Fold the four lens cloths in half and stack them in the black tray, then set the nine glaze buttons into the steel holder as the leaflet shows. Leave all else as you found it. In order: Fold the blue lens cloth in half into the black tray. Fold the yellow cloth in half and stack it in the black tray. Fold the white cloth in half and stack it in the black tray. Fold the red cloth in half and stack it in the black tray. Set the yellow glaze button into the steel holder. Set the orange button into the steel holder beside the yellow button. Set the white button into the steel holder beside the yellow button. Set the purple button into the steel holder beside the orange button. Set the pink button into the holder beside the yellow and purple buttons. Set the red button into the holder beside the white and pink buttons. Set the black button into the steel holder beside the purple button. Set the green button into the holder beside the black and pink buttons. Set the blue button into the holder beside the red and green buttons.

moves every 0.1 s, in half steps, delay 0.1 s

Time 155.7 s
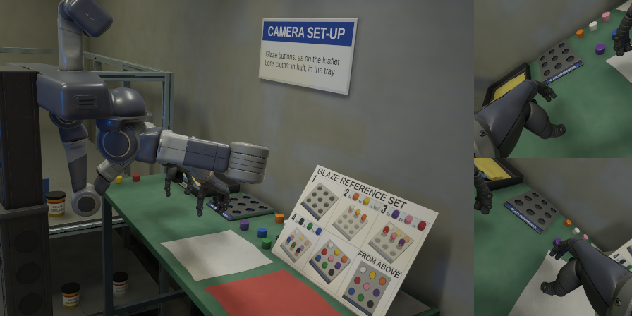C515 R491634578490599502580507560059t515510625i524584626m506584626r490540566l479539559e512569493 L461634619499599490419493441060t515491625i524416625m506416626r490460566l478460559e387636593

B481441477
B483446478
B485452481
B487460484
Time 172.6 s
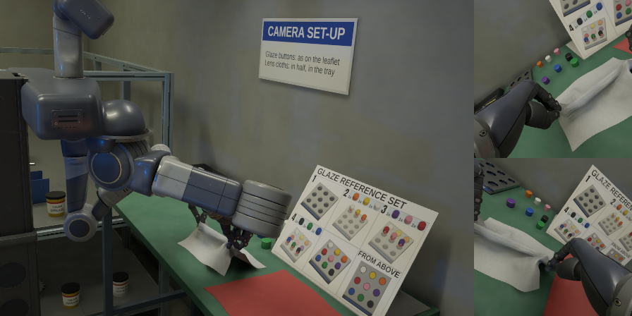C515 R506637531501600509585495552000t512560618i522542622m506567623r490543556l478542551e516574442 L481637575508600496415505448000t515461623i524452625m506455624r490457556l478459551e395637557

hold
R498490498 L500490502500500498500
R500480498502502498500 L501480504502500498500
R502466500503502495500 L501466508503498495500
R506454501505500493500e500476498 L506454509503498493500
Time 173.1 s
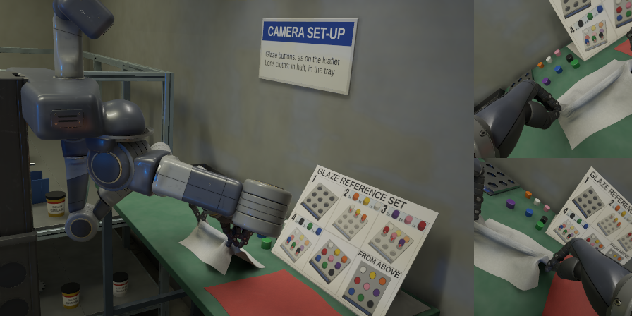C515 R506634531502599510585493551000t512560618i522542622m506567623r490543556l478542551e516572442 L482634576510599497415507448000t515461623i524452625m506455624r490457556l478459551e397637557

R509448503504500491500e503470495 L508448513505500493500
R511448504504500491500e502472498 L513446516506500491500
R516448507504502491500e502476500 L515448518506498491500
R520450511506502489500e502478500 L518450519506498489500
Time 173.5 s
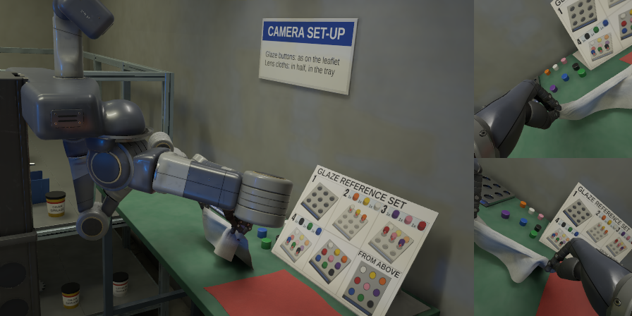C515 R509623532508599514585486551000t512561618i522542622m506567623r490543556l478542551e517566441 L485623579516599501416514447000t515461623i524452625m506455624r490457556l478459551e406635560

R523454512506502489500e502482500 L520454521506500489500
R523460512506502491500e502480498 L522460520506500491500
R520470511505500493500e499486496 L517470517505498493500
R514480508503500493500e500494500 L510482512503498495500
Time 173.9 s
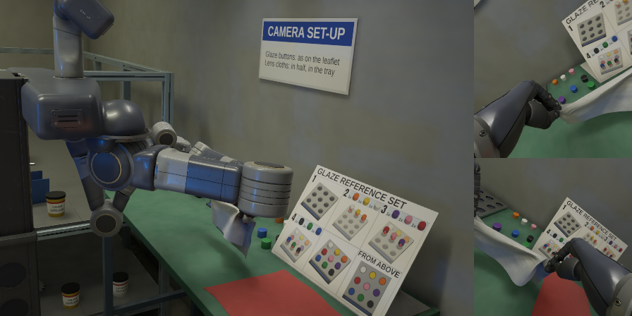C515 R514613535515597518584478550000t512561618i522542623m506567623r490543556l478542551e517562441 L490614583523597505418522448000t515461623i524452625m506455624r490457556l478459551e414633562

R507490503 L503490508
L499496504502500498500i491522488
hold
hold
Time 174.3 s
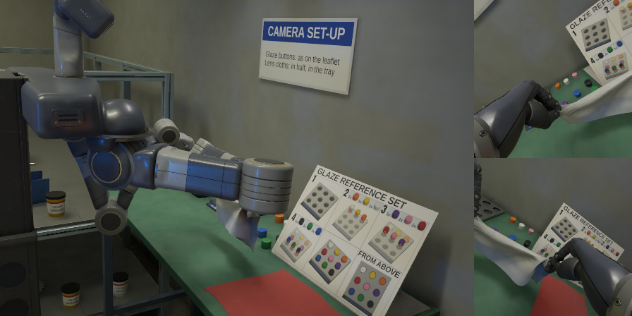C515 R515612536517597519583476550000t512561618i522542622m506567623r490543556l478542551e517562441 L492612584525597506418524448000t515461623i524452625m506455624r490457556l478459551e415633562

hold
hold
hold
hold
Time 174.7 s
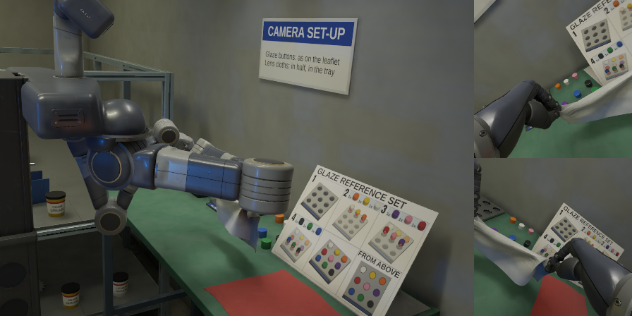C515 R515612536517597519583476550000t512561618i522542622m506567623r490543556l478542551e517562441 L492612584525597506418524448000t515461623i524453625m506455624r490457556l478459551e415633562

hold
hold
hold
hold
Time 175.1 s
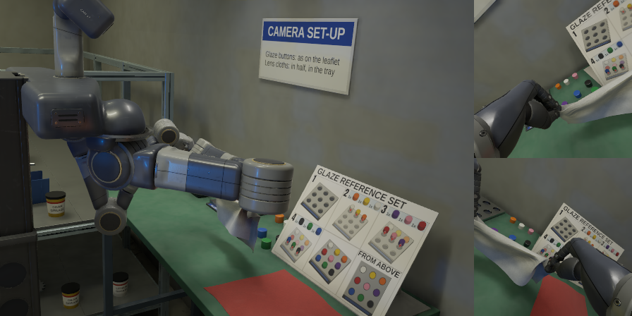C515 R515612536517597519583476550000t512561618i522542622m506567623r490543556l478542551e517562441 L492612584525597506418524448000t515461623i524453625m506455624r490457556l478459551e415633562

hold
hold
hold
hold
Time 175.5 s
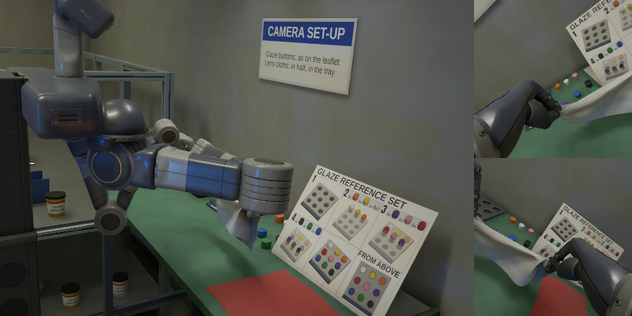C515 R515612536517597519583476550000t512561618i522542622m506567623r490543556l478542551e517562441 L492612584525597506418524448000t515461623i524453625m506455624r490457556l478459551e415633562

hold
hold
hold
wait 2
R502500498500496500500
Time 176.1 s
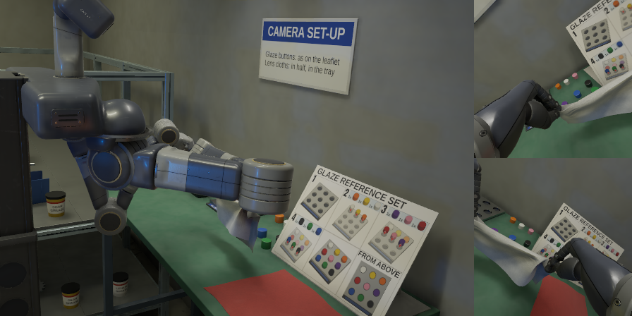C515 R515612536517597519583476550000t512561618i522542622m506567623r490543556l478542551e517562441 L492612584525597506418524448000t515461623i524453625m506455624r490457556l478459551e415633562

R501500496498492500500
R501500496498484500500 L496500503500500502500
R501500496498478500500 L496500503498500502500
R503500493498472502500 L496500503498500502500
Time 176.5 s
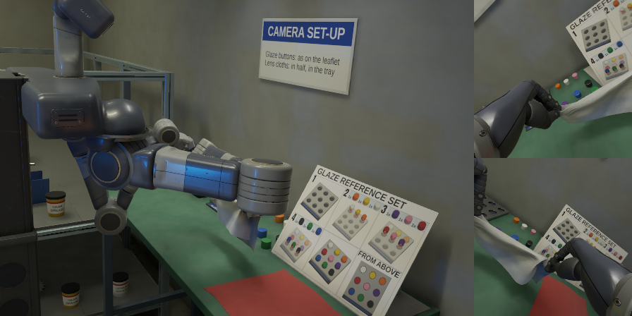C515 R515612536515597520578476557000t512561618i522542622m506567623r490543556l478542551e515561436 L492612584524597506418524448000t515461623i524453625m506455624r490457556l478459551e415633562

R503500493498470502500e476478456
R503500495498470500500 L498500500498500502500
R503500495496468501500
R503500495496468503500 L496500503498500502500
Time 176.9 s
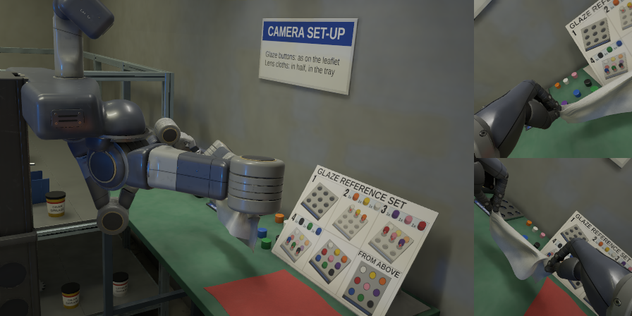C515 R516612535509597521564478574000t512561618i522542623m506567623r490543556l478542551e510555427 L492611584523597505418522447000t515461623i524453625m506455624r490457556l478459551e417632562

R501500496498468502500 L496498503498500502500
R501498496498468502500e485464484 L498498500498500502500
R502498498498468502500e490474488
R502498500500468500500e493492493 L498500498498502502500
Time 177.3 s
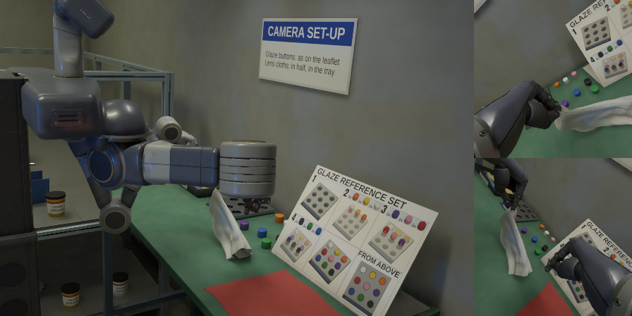C515 R516612534502598520544481588000t512561617i522542622m506567623r490543556l478542551e507548424 L492611584521598504418520447000t515461623i524453625m506455624r490457556l478459551e418631563

R502500498500470500500t509522482i496488492e497516492 L498498500
R502498498498472500500 L498498502498500502500
R500498498498474502500t508522483i496488492 L498498500
R498498500498478502500t508519487i497490495m500489496r500501499l500500499
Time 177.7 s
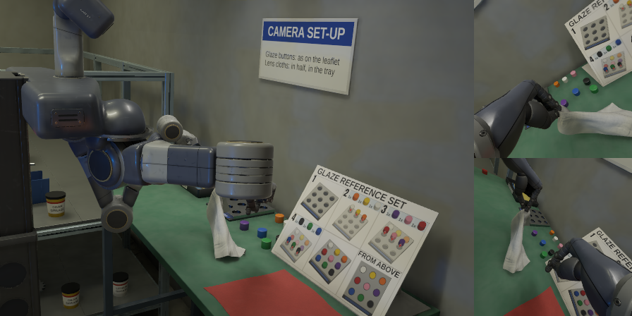C515 R517612534497598519525482595000t512562616i521541621m506567623r490543556l478542551e507552422 L492611584519598502417518447000t515461623i524453625m506455624r490457556l478459551e419631563

R498498500500486500500t503481509i504510504m500501503r500498507l501498506
Rt502481509i504509503m500500503r500497510l501497509 L498498500500500502500
R496500499500498500500i503508501m500499502
Rm500496501 L496500501500500500500
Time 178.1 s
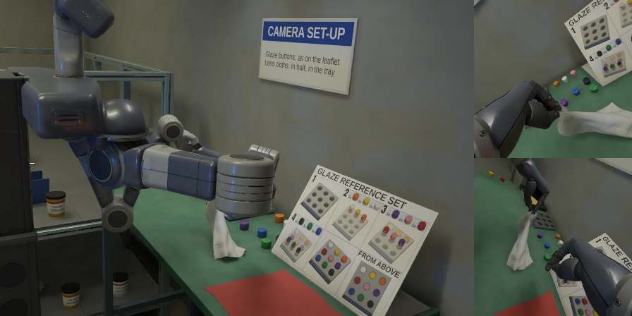C515 R517612534495598519516482597000t512550623i524547624m506567626r490540564l479539558e507556422 L492611584519598503417517447000t515461623i524453625m506455624r490457556l478459551e420631563

Rm500495500 L496500501
Rm500494500
Rm500494499 L498498500
Rt501500500i500500501m500494499
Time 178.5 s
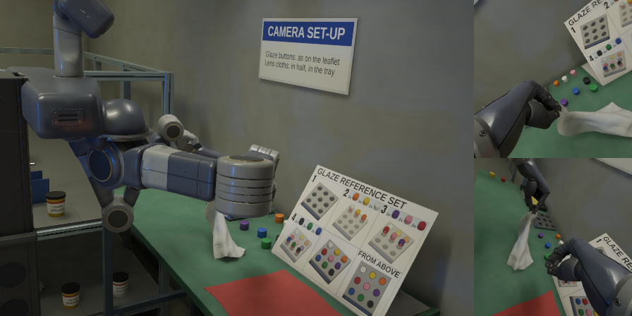C515 R517612533495598519516482597000t513543625i525551624m506561626r490540566l479539560e507556422 L492611584519598503417517447000t515461623i524453625m506455624r490457556l478459551e420631563

Rm500494500
Ri499499501m500495500
Rm500495500
Rt502507497i499499499m500497498
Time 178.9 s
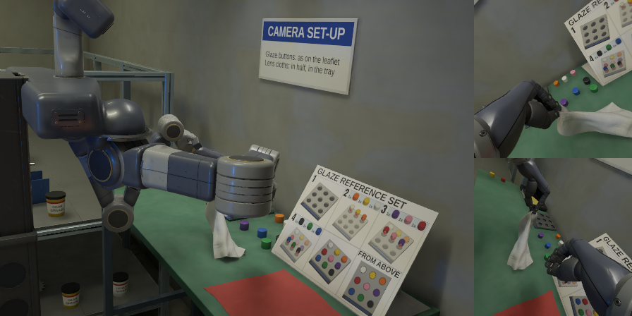C515 R517612533495598519516482597000t514543625i525551625m506554626r490540566l479539560e507556422 L492611584519598503417517447000t515461623i524453625m506455624r490457556l478459551e420631563

Rt504524489i497491495m499490494r500501498l500500498
Rt503521491i497492496m500492495r500500497l501500497
Rt502509497i499496499m500496498
Rt501501500i500500501m500499500r500500497l501501497
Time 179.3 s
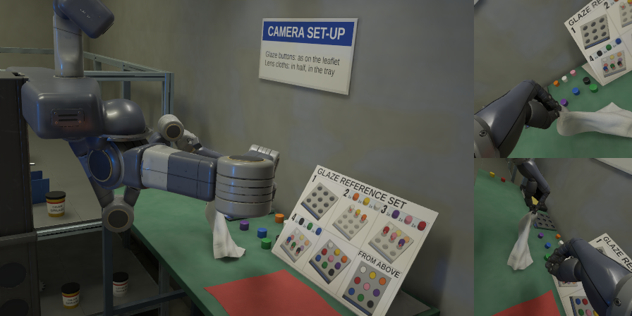C515 R517612533495598519516482597000t514546624i524551625m506553625r490540563l479539557e507556422 L492611584519598503417517447000t515461623i524453625m506455624r490457556l478459551e420631563

Rt501501500m499500500r500500497
Rt501502499i500500499l500500498
Rr500501498l500501498
Rt501501500i500501500m500501500r500501499l500501499 L498498500
R496500503503504504500t501489501i501510501m501510501r500500501l500500501 L498494500500500498500
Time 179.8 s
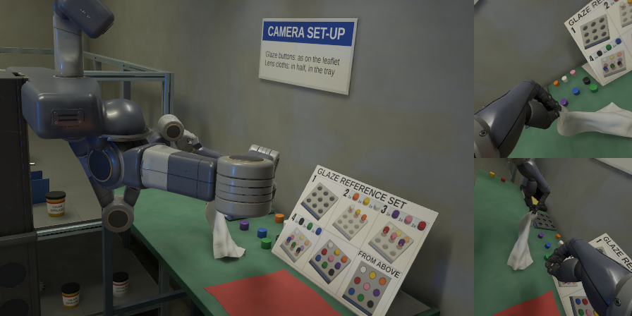C515 R517612533495598519516482597000t514545624i525552624m505554625r490541560l479540554e507556422 L492611584519598503417517447000t515461623i524453625m506455624r490457556l478459551e420631563

R495504505506508509500t501473502i502522502m501518501r500500502l500500503 L496486501502500498500
R493508505509514515500t500468500i500524501m501523500r500498504l500500503 L496480499503500495500
R491510506511518518500t500476499i499521500m500519499l500500503 L498476498503500495500
R489512506514520520500i498512499r500499503e494520491 L498472498503500493500
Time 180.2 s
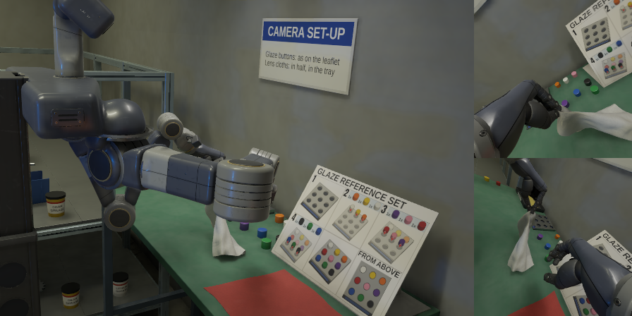C515 R516613535488596524525479594041t515518626i526574626m506575626r490540563l478540557e506560421 L492608584521598504417520447000t515461623i524453625m506455624r490457556l478459551e422630564

R491512508514520522500e494520489 L498470500503500493500
R491512508514520522500r500501501l500499501e495516495 L498470500503500493500
R491512508514520522500r500501501 L498472500503498495500
R489512508514520522500r500501501 L498470500503498495500
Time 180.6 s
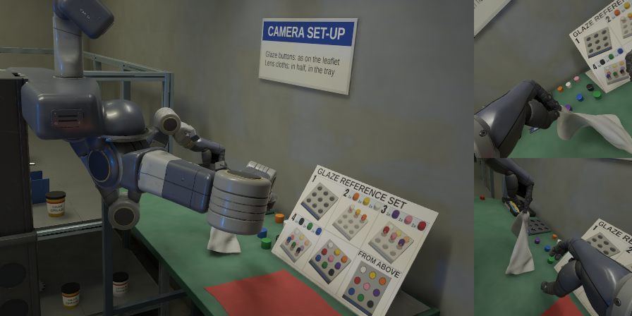C515 R514616537478590537543475587057t515511624i524583625m506582625r490539565l478539559e504563419 L492602584525597506418525448000t515461623i524453625m506455624r490457556l478459551e426628565

R489512508514522522500l501500501 L498470498503500493500
R489512506514522522500 L498470498505500493500
R489514506516520521500 L498470500505500493500
R487514508516520521500 L498472500503500493500
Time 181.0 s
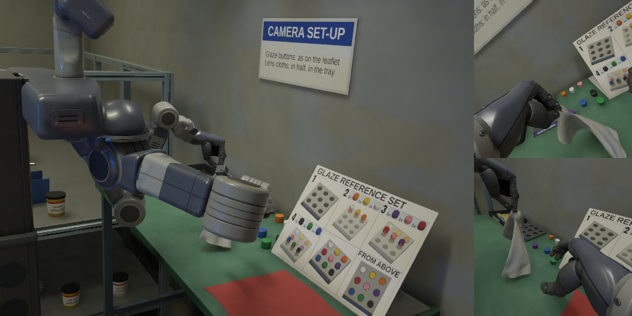C515 R512618539470581551560475576057t515510624i524583625m506583625r490540566l479539560e503567417 L492595584529595509420530448000t515461623i524453625m506455624r490457556l478459551e429626566

R487514508514520522500 L498472500503500495500
R487512508514520522500 L498470498503498495500
R489512508514522522500 L496470499503498493500
R489514506514522522500 L496470499505500493500
